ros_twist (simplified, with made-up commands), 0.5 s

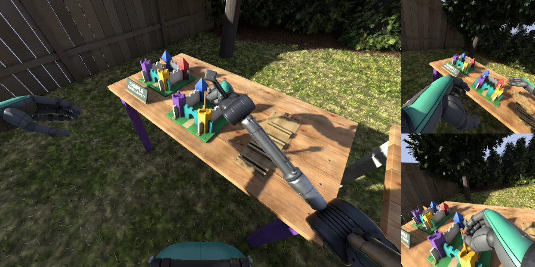R 617 -29 205, 51 56 -65, 83 -53 19, 0, tips 18 45 122, 22 57 122, 4 53 120, -12 67 122, -28 69 110. L 418 328 279, 15 -81 -57, -98 -17 -2, 63, tips 15 -8 125, 21 -86 126, 5 -85 125, -13 -86 122, -28 -88 109. Base. Head 0 41. Camera 147 0 550, 64 0 -77, 0 -100 0

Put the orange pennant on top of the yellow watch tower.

right_twist: {linear: {x: -0.001, y: 0.000, z: -0.020}, angular: {x: 0.00, y: 0.00, z: 0.02}}
right_gripper: {position: 0.000}
right_thumb: {thumb_x: 0.000, thumb_y: 0.000, thumb_z: 0.000}
right_index: {index_x: 0.000, index_y: 0.000, index_z: 0.000}
right_middle: {middle_x: 0.000, middle_y: 0.000, middle_z: 0.000}
right_ring: {ring_x: 0.000, ring_y: 0.000, ring_z: 0.000}
right_little: {little_x: 0.000, little_y: 0.000, little_z: 0.000}
left_twist: {linear: {x: 0.000, y: 0.000, z: 0.000}, angular: {x: 0.00, y: 0.00, z: 0.00}}
left_gripper: {position: 0.062}
left_thumb: {thumb_x: 0.000, thumb_y: 0.000, thumb_z: 0.000}
left_index: {index_x: 0.000, index_y: 0.000, index_z: 0.000}
left_middle: {middle_x: 0.000, middle_y: 0.000, middle_z: 0.000}
left_ring: {ring_x: 0.000, ring_y: 0.000, ring_z: 0.000}
left_little: {little_x: 0.000, little_y: 0.000, little_z: 0.000}
cmd_vel: {linear: {x: 0.000, y: 0.000}, angular: {z: 0.000}}
head: {pan: 0.00, tilt: 0.00}
